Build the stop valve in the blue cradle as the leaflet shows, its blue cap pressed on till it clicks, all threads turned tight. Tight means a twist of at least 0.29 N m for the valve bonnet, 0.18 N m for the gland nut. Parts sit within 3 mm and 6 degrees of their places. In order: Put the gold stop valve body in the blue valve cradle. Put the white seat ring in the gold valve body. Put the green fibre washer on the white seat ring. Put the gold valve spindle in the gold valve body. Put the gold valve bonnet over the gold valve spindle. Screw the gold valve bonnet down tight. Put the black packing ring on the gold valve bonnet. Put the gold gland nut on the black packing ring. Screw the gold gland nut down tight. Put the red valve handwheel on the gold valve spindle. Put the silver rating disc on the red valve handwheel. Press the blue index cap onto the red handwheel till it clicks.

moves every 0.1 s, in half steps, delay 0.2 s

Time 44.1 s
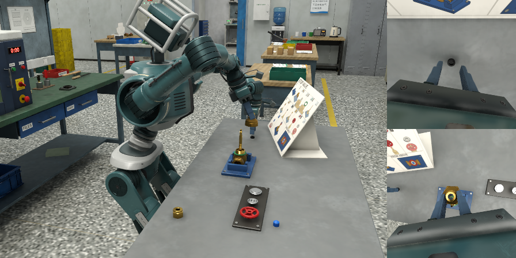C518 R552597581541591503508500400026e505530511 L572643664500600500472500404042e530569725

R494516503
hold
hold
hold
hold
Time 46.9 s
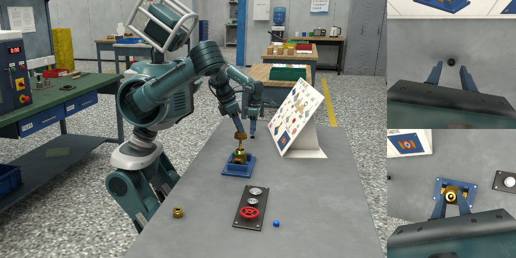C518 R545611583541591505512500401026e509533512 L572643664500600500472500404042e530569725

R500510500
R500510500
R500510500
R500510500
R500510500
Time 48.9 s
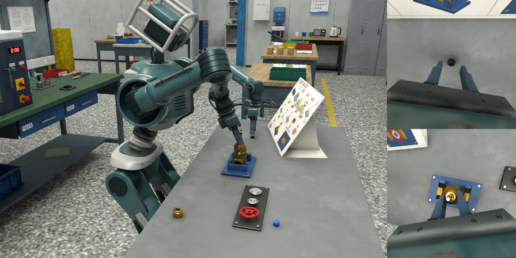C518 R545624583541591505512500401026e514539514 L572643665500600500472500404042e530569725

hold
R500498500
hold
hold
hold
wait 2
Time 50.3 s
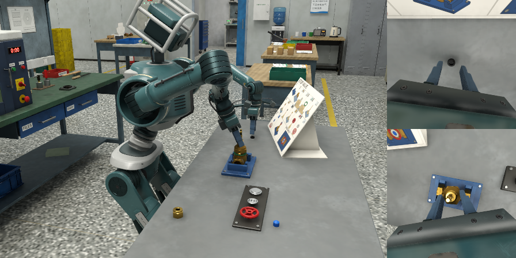C518 R545625583541591505512500401039e515540515 L572643664500600500472500404042e530569725

R500502502495500536500
R498500502497500538500
R498500500495500538500
R500500500495496534500
R500502500495472522500
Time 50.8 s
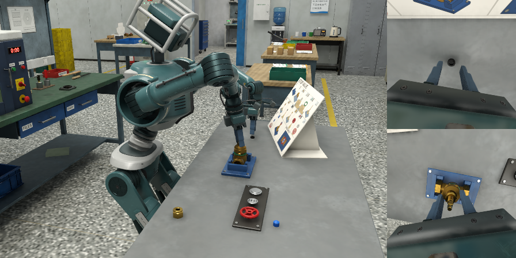C518 R545625583516599502512500401039e517542516 L572643665500600500472500404042e530569725

R500500500499444508500
R500500500500430500500
R502500500500434498500e501508494
R500500500500458500500
hold
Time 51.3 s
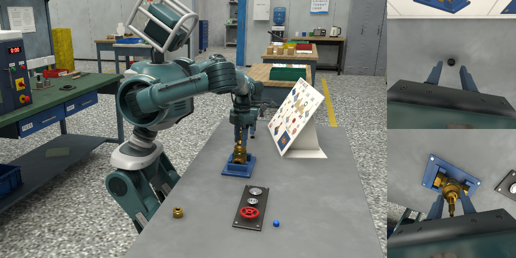C518 R545625583500600500545500411039e520548516 L572643664500600500472500404042e530569725

hold
hold
R500500500500500500481
hold
hold
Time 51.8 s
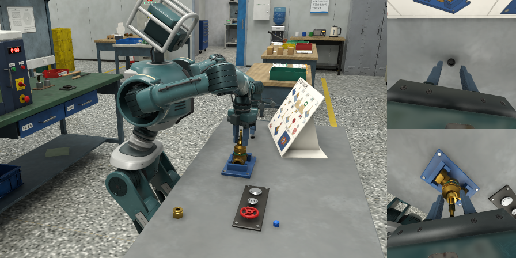C518 R545625583500600499561500421039e520549516 L572643664500600500472500404042e530569725

hold
hold
R500500500500500500493
R500500500500500500504
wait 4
R500500500500546500500
R500502500500590498500e497482510
R500502500498606498500
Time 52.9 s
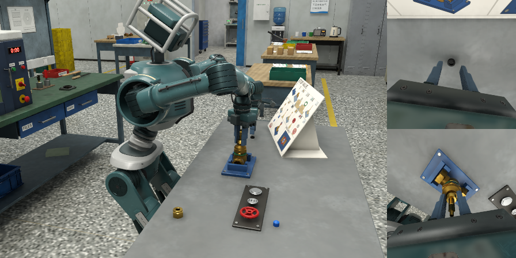C518 R545625583500600499558500419026e520549516 L572643664500600500472500404042e530569725

R500502500498608500500
R500500498498608500500e494474513
R500500498498608500500
R500502498498608500500
R500502498498608500500e494472517
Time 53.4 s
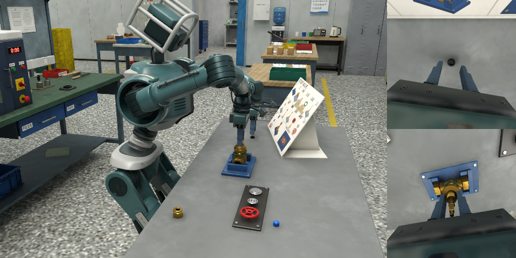C518 R545625583500600500473500404026e519543518 L572643664500600500472500404042e530569725

R500502498498608500500
R500502498498608500500e491470521
R500500498498608500500
R500500498498608500500
R500500498498608500500e488466529
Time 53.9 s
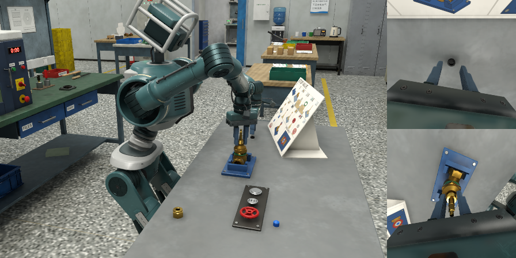C518 R545626583500600501402500482026e517536523 L572644665500600500472500404042e530569725

R500500498498608500500
R500500498498608500500
R500500498500608500500e485466536
R500500498498608500500
R500500498498608500500
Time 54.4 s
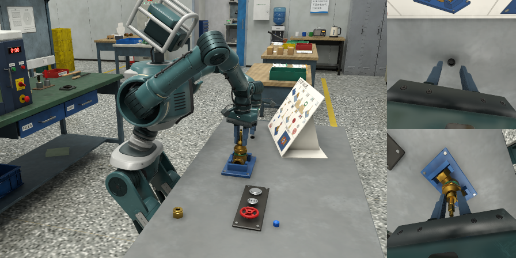C518 R545626583500600501425499566026e514528530 L572643665500600500472500404042e530569725

R502500498498606500500
R502500498498606498500
R502500498498608498500
R500500498498608500500
R500500498498608500500e490488527
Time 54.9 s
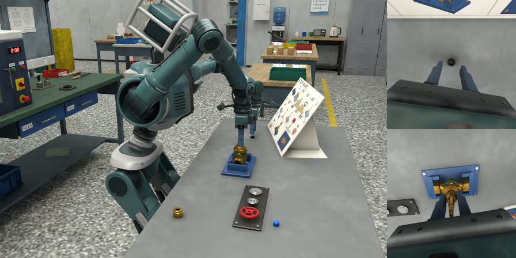C518 R545626583500600501516499599026e510520541 L572643664500600500472500404042e530569725

R500500498498608500500e499498508
R500500498500606500500e502502498
R502500498500600500500e503502494
R502500498500562500500e503502494
R502500498500522498500
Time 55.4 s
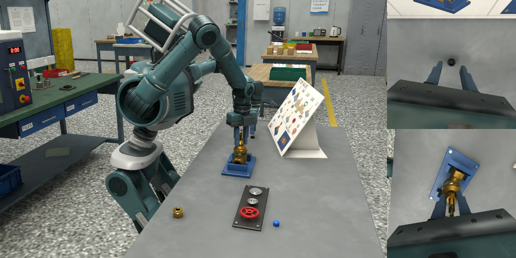C518 R545626583500600500595500530026e508517547 L572643665500600500472500404042e530569725

hold
hold
R502500498498500500512
hold
hold
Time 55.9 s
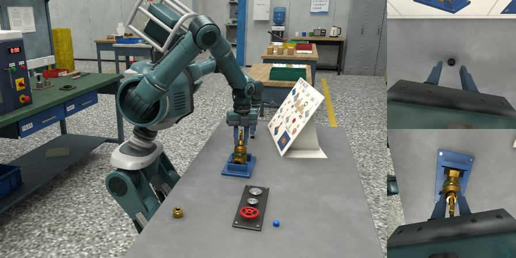C518 R545626583500600500599500512026e508517546 L572643665500600500472500404042e530569725

R500500502500498498500
R498500502500492498500
R498500502500456500500
R500500500500416502500
R500500500500398502500
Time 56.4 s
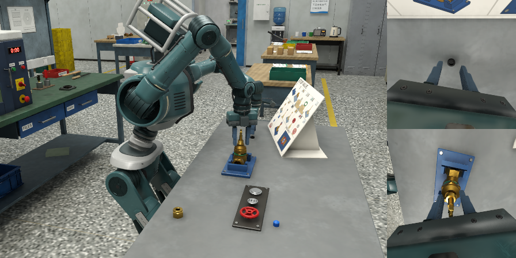C518 R545626583501600499598499518038e508517547 L572643665500600500472500404042e530569725

R500500500502396500500
R500502500502396500500
R500502500500396500500
R500500502500396500500
R498500502500396500500
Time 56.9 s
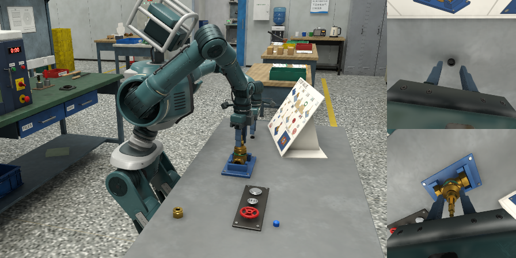C518 R545626583500600500543499590038e512524535 L572643664500600500472500404042e530569725

R500500500500396500500
R500500500500396502500
R500502500500396502500
R500502500502396500500
R500500500502396500500e507526481
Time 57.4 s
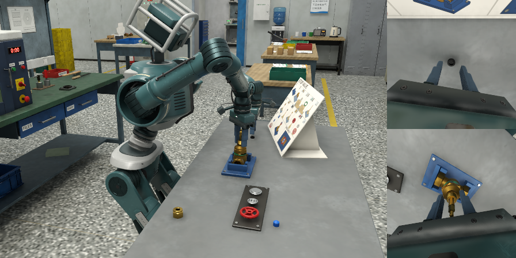C518 R545626583500600500458500591038e516533526 L572643664500600500472500404042e530569725

R498500502500396500500
R500500502500396500500
R500500500500396502500
R500500500502394500500e506522489
R500500500502394500500
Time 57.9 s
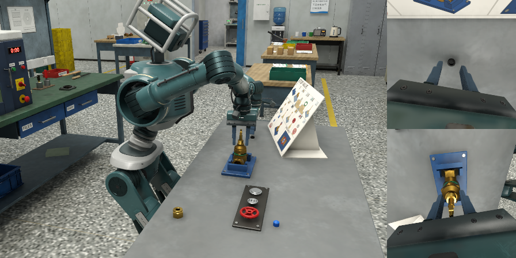C518 R545626583500600500400500506038e518541520 L572643665500600500472500404042e530569725

R498500500500396500500
R500500500500396500500
R500502500500396502500e505518495
R500500500500396500500
R500500502502394500500
